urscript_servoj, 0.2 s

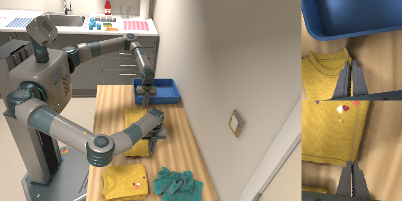R joints 85 23 -92 86 -94 85 -43, 660 -95 820, 0 0 -100, 96 28 0, 4. L joints 96 50 -109 112 -92 76 -12, 557 280 820, -1 0 -100, 96 28 0, 6. Torso joints 631. Base. Camera 704 -914 1798, -7 79 -61, 98 16 8
servoj([1.4882, 0.4076, -1.6144, 1.5056, -1.6444, 1.4910, -0.7508]) # right
rq_move(247) # right
servoj([1.6762, 0.8726, -1.8998, 1.9488, -1.6006, 1.3200, -0.2143]) # left
rq_move(244) # left
set_torso([0.631])
set_base([0.000, 0.000, 0.0000])

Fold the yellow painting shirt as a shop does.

servoj([1.4754, 0.3898, -1.6194, 1.4644, -1.6561, 1.4764, -0.7735]) # right
rq_move(248) # right
servoj([1.6594, 0.8637, -1.9057, 1.9151, -1.6115, 1.3034, -0.2360]) # left
rq_move(246) # left
